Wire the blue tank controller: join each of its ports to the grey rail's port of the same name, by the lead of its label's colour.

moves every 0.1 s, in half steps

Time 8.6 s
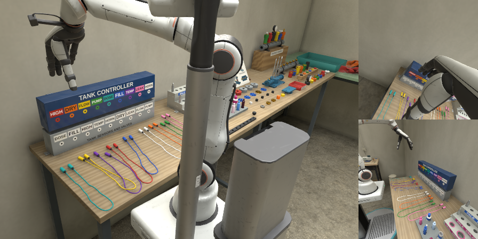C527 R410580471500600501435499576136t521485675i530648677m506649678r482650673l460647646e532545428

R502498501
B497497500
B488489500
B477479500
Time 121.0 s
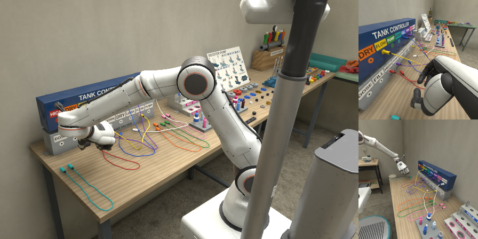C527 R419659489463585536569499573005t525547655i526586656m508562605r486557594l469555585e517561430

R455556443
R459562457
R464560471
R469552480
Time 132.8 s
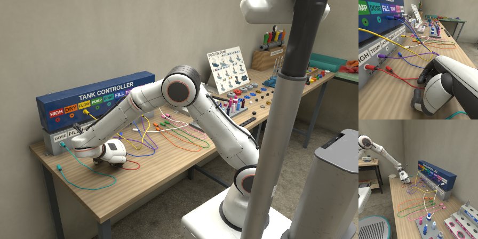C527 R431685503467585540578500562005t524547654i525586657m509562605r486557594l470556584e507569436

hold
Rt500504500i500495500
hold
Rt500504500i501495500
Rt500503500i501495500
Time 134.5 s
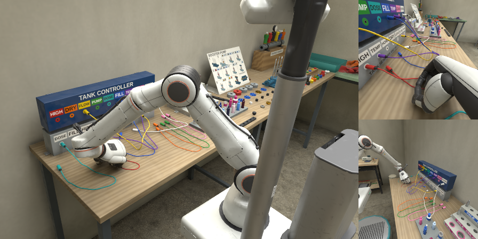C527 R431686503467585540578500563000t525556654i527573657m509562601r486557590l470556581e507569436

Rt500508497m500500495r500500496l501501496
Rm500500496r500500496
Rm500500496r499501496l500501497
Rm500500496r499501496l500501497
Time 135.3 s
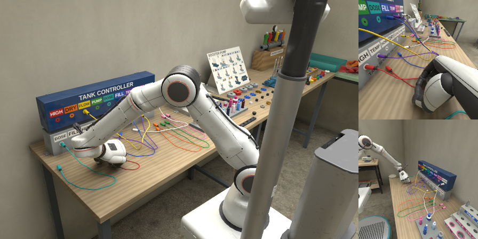C527 R431685503468586541579500562000t525556655i527573657m509563590r486559580l469559573e507569436

R499486491501510498500i502492495m500502498
R495482479500512500500t500505498i501494497m500501499r499502499
R491486467500512500500t500504498r500502499
R490490460500512500500i501495497
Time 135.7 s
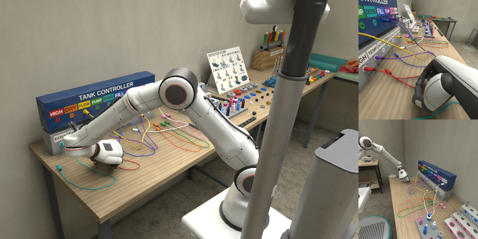C527 R429683497472586543584500554000t525556655i527573657m509564589r486561579l469559572e506571435

R488496453500512500500m500500501r500501500
R488496446500510500500t500506497i501494496
R495496440500510500500i501493496
R505498436500512500500t500507496
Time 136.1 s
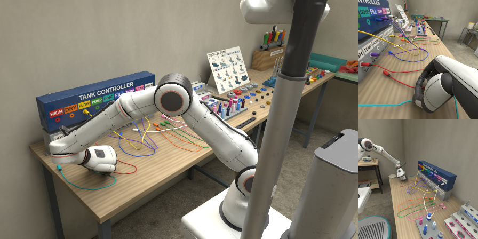C527 R428682485476586546588500547000t525556655i527573657m509564589r486561580l469559572e502574430

R518498436500512500500t500508496i502492495
R525498439500510500500
R528498442499510502500
R529498447500512500500m500500499
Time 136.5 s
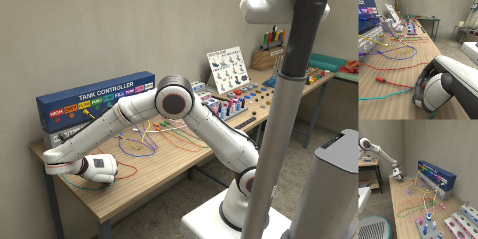C527 R433682472479585548592500539000t526556655i527573657m509564590r486561580l469559572e503573425

R526498454498512499500
R518500464498512499500
R513500477498510499500
hold
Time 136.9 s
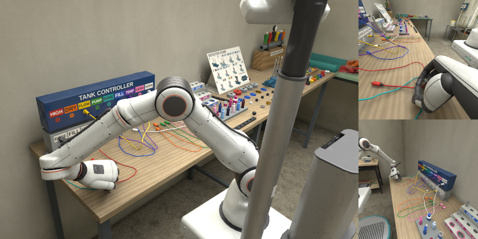C527 R436682465483586549595500532000t526556655i527573657m509564589r486561580l469559572e503573422

Rt500506497
R502498501t499504498i500495497
Rm500500502l501500501
Rt499501499i500498498m500499503r500499502l501499502
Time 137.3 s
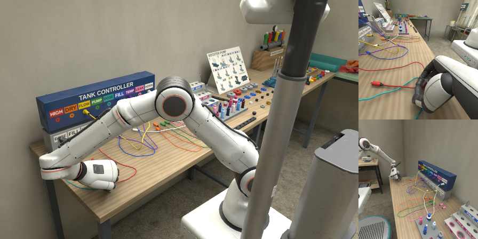C527 R436682465484586549595500532000t525556655i527573657m509564590r486561580l469559573e502573422

Rt499492500i499510499m500497505r500497504l502497504
Rt499481500i498521499m499498512r500497510l500499506
Rt499479502i497525500m500499508r500498506l501498509
Rt499485502m500500505l500499507
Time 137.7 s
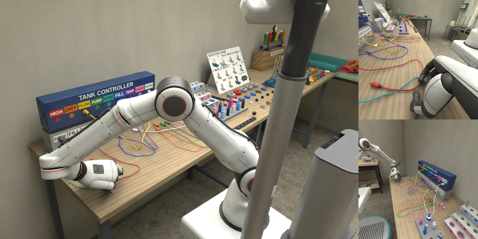C527 R436682466484586549595500532021t524536656i524596656m509561600r486558589l470556581e502573422

Rt500494500m500501506r500500503l501498504
Rl500500502
Rr500500503
Rt500500499r500500503
hold
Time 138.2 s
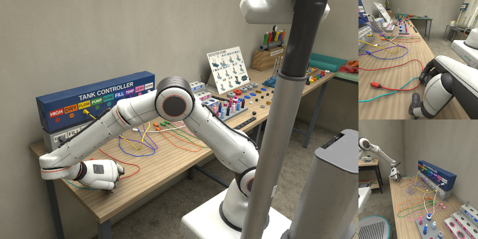C527 R436682466484586549595500532027t524533655i524600656m509562606r486557593l469556584e502573422

hold
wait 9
R502494501
R502488501
R503480499
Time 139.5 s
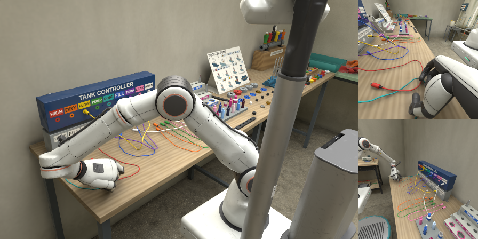C527 R436681466483586549595500532027t524533654i524600656m509562606r486558593l469556585e503573422

R504472500
R504466501
R502460501
R502456501502498501500
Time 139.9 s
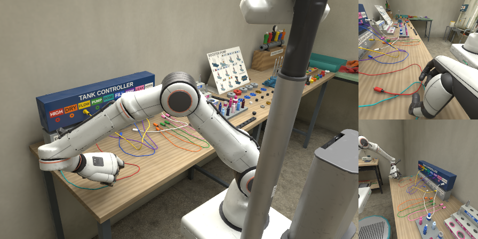C527 R436673466483586549595500533027t524533654i523600656m509562606r486558593l469556585e506570422

R500450500502496501500
R497444507500496500500
R491440518500496500500
R486446531500496500500
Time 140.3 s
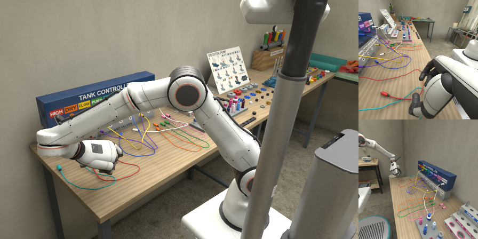C527 R435661468481586548593500536027t524533654i523600656m509562606r486558593l469556585e510566423

R477456543502496501500
R476468547502496501500
R480480542500496500500
R486486531502496501500
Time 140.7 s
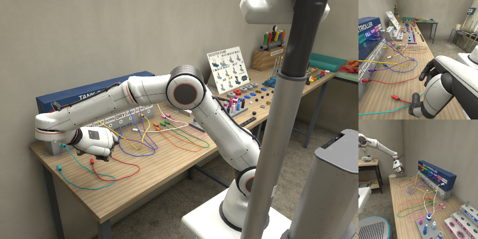C527 R429655477480586547592500539027t524533654i523600656m509562606r486558593l469556585e510566426

hold
hold
R503498499
hold
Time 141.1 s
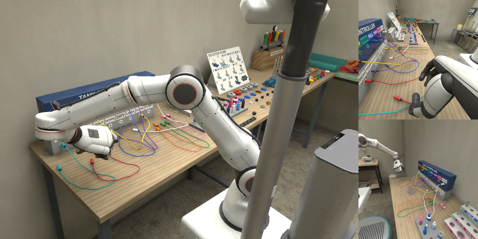C527 R429655478480585548592500539027t524533654i523600656m509562606r486558593l469556585e510566426

R500506506t501507500i501494500
R495520513t500513500i501489500
R487534523500498500500t500512500i501488500
R482546530t500508500i500495500
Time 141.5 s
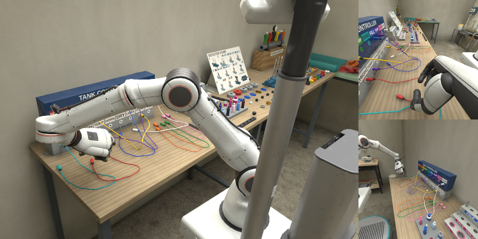C527 R426660482479585548592500540009t524545655i525589657m509562606r486558593l469556585e507569427

R480552535t501500500i500499500
R480556537499498502500t500494499i500498499m500500499r500500499l501500499
R480556537t500496500i500497500m500499500r500499500l501500500
R481552533t500503500m499500500
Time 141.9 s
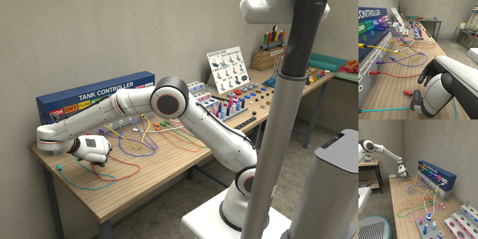C527 R421673490479586547591500540011t524542654i525587657m509561605r486557593l470556584e500576431

R485544529500498500500t500504499i500498499m500500499
R489540524500496500500t500503500i500499500m500501500
R491536518i500498499
R496532511t501503499i501496498m500500498r500501497l500500498
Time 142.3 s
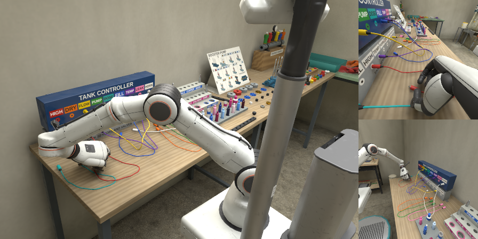C527 R418682495479586547591499542006t524546654i525586656m509562605r486557593l470556584e495583434

R498526506t500501500i500499500m500500501r500501500l500500501
R501520503t500501500i500499500m500500501l500500501
R502510501t500503499i500497499m500500498r500500498l500500498
Rt500500501i500501501m500500501r500500501l501500500
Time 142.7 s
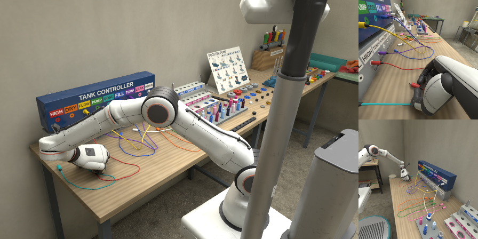C527 R418686495478586547591500542002t525549653i526583655m509562603r486557592l470556583e493585434

Rt499499502l500500501
hold
Rt498498502
R504502501500500500500
